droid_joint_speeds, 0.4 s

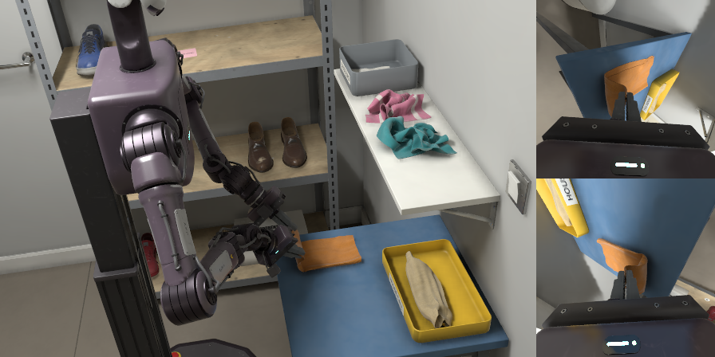R joints 9 46 -78 114 27 -37 -35, 369 -49 73, 65 35 -67, -72 0 -70, 3. L joints 9 48 -78 115 27 -37 -34, 366 60 72, 65 -35 -68, 72 1 69, 3. Torso joints 857. Base. Camera 240 -1318 1207, 4 82 -57, 99 -12 -9

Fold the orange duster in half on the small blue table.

[0.27, -0.14, 0.68, -0.13, -1.82, -0.28, 1.23, 1.00, 0.34, -0.08, 0.59, -0.12, -1.79, -0.23, 1.28, 1.00, -0.002, 0.000, 0.000, 0.000]
